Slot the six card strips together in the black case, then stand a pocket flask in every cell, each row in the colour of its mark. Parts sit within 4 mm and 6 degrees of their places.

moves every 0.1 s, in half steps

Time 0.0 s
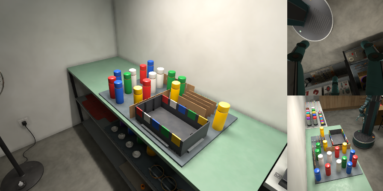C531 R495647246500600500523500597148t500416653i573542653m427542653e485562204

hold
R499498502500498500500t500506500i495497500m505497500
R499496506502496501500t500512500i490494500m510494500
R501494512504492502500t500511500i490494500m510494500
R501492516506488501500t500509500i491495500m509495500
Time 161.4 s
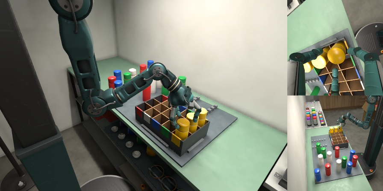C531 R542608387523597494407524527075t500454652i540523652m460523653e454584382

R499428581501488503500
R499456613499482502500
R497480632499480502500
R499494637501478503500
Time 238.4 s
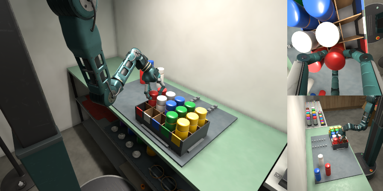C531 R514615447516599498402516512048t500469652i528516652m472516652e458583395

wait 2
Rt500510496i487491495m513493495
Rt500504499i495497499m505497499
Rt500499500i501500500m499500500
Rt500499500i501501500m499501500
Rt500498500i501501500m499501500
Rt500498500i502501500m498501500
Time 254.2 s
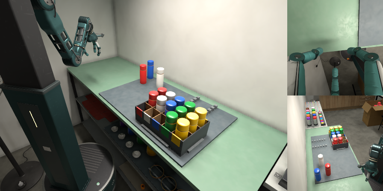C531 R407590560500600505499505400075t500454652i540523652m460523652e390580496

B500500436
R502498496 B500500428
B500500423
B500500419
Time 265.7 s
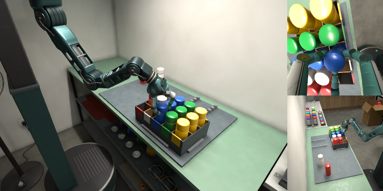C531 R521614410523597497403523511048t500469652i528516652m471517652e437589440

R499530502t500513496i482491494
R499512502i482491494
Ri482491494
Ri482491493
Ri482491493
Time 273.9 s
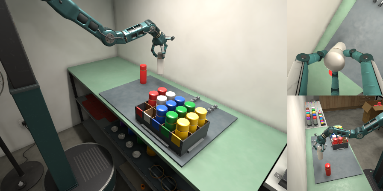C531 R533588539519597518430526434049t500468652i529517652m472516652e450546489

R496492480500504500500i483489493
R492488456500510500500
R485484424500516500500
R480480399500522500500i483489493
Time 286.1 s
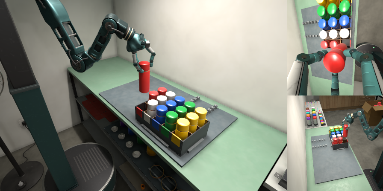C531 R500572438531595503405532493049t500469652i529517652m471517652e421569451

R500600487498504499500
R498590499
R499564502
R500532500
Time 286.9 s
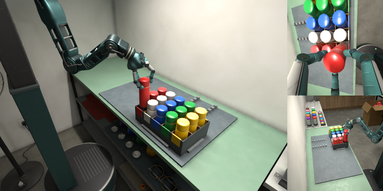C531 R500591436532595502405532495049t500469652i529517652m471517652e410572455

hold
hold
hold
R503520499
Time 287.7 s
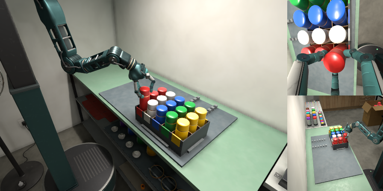C531 R501608437530595502405530495049t500469652i529517652m471517652e407573456

R498576499
R498552499
R498532499
R500512500
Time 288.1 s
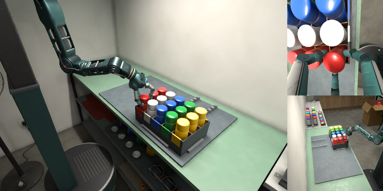C531 R501617436531595502405531495049t500469652i529517652m471517652e405573457

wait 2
R500500500t500507498i491495497m509495497
Rt500499500i499500500m501500500
Ri501500500m499500500
Rt500499500i501501500m499501500
Rt500498500i502501500m498501500
Rt500498500i502501500m498501500
Rt500497500i502501500m498501500
R500496500t500497500
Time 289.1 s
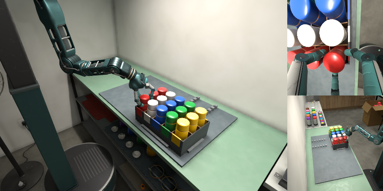C531 R501617436531595502405531495057t500464652i533519652m468519652e405573457

R500484500
R500470500
R500464500t500499500
R500468500
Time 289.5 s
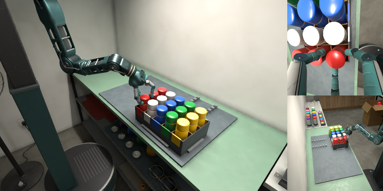C531 R501613436531595502405531495059t500462652i533519652m467519652e405573457

R500480500
hold
hold
hold
hold
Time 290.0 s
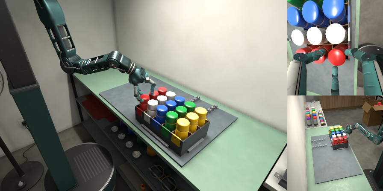C531 R501610436531595502405531495060t500462652i533519652m467519652e406573457

R500480500t500497500i502501500m497502500
R499456502t500492500i507504500m493504500
R500424500
R500408500
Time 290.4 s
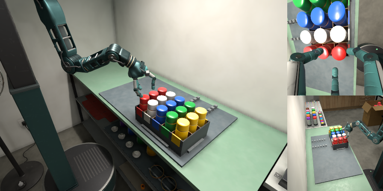C531 R501599436531595502405531495073t500455652i539522652m461522652e407573456

R500416500
R500440500
R500470500
R500490500
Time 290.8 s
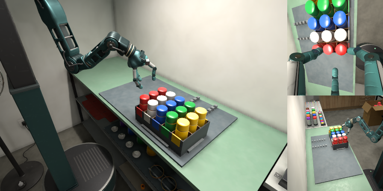C531 R501589436531595502405531495075t500454652i540523652m461523652e412572454

hold
hold
hold
hold
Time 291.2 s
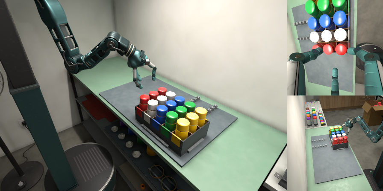C531 R501589437531595502405531495075t500454652i540523652m461523652e412572454

hold
hold
hold
hold
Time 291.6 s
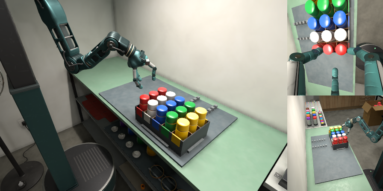C531 R501589437531595502405531495075t500454652i540523652m461523652e412572454

done
